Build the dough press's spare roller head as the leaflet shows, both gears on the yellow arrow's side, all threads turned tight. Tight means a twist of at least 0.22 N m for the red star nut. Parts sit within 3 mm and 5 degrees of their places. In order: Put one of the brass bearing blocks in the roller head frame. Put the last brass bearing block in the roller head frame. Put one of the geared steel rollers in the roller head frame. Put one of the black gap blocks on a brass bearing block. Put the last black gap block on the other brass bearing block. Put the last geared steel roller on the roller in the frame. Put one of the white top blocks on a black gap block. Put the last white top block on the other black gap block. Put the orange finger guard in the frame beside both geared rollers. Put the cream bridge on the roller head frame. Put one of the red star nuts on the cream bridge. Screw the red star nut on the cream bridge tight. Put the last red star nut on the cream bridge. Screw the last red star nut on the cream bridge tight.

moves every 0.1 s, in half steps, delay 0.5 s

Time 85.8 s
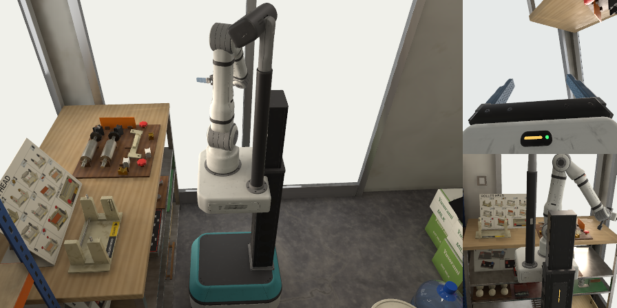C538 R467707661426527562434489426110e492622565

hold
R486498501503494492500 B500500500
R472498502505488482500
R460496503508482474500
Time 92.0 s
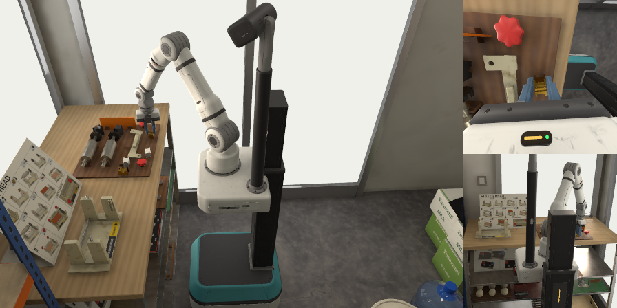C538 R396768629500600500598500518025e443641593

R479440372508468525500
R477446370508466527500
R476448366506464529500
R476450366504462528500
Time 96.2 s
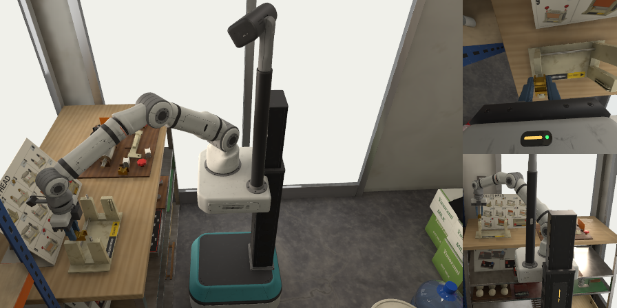C538 R372738438500600500495500600025e435659502

R500510500
R502510500
R502508500
hold
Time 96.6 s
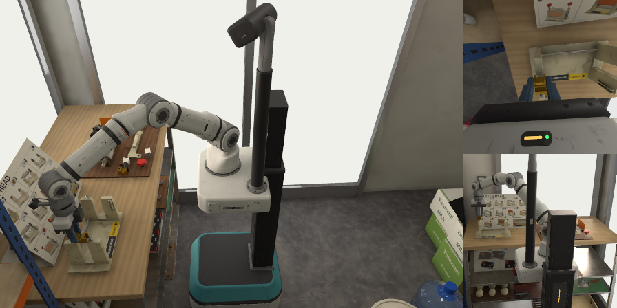C538 R372740437499600500493500600025e436658502

hold
hold
R500520500
R500544500
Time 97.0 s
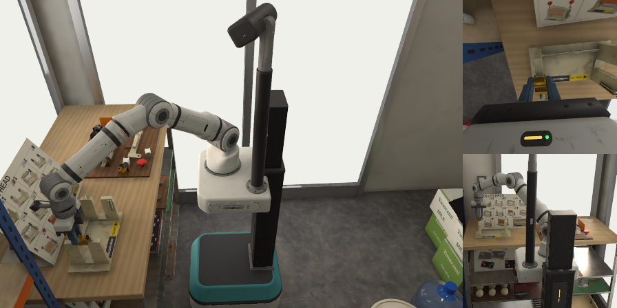C538 R372742437499600499493501600025e436659501

R500558500
R500556502
R502554502
R502556500
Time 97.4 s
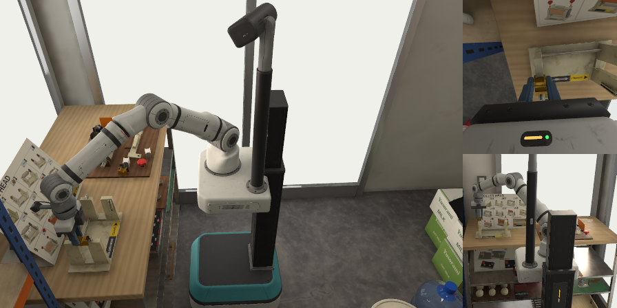C538 R372743437499600499493501600025e435659501

R502552500
R502546500
R502526502
hold
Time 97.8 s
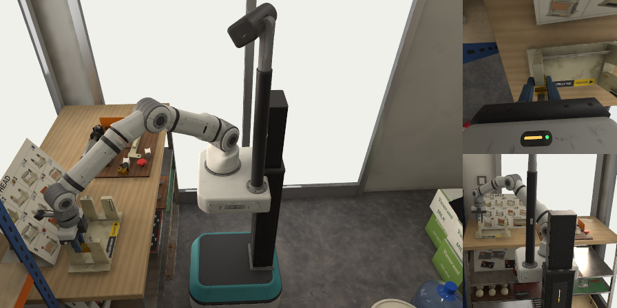C538 R372754437499600500493500600025e434662499

hold
hold
R502500500502500498510
R502500500502500498508
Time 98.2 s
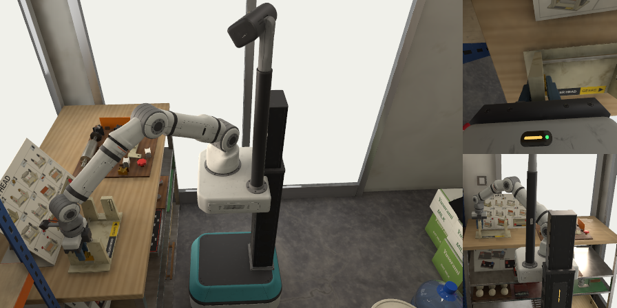C538 R372765437499600499493500600025e432667497

hold
R500502500
hold
hold
hold
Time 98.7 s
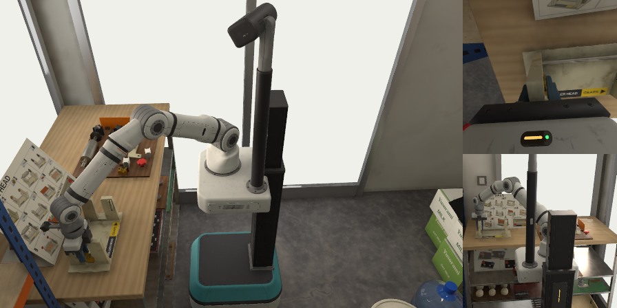C538 R372766437499600500494500600026e431667497

hold
R500472500
R500440500
R500414500
R500408500
R500408504498500500500
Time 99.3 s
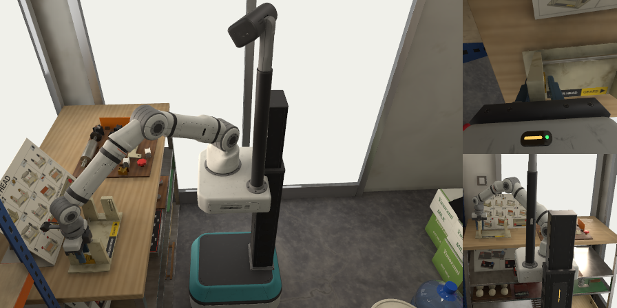C538 R372766437500600500494500600033e431667497

R499412514498500504500
R500428550491498511500
R502452588485494519503
R501470620478494526500
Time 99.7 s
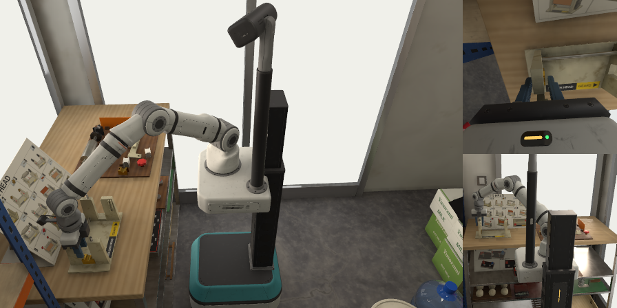C538 R372756437500600500494500600033e433663499

R501482632478496532506
R502492635479498537500
R502500637483498537500
R502506639490500531500
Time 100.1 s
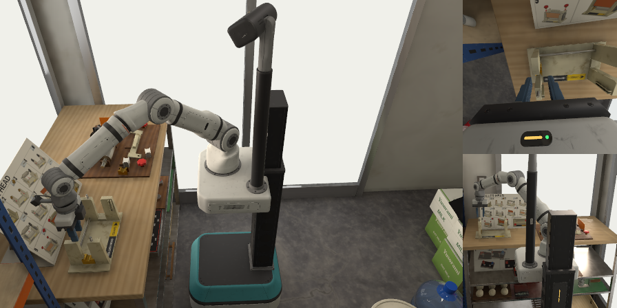C538 R372738441496600497493503600033e438653506

R504514639496502524500
R506522639505504512500
R508528641512506501500
R510536641517508489500
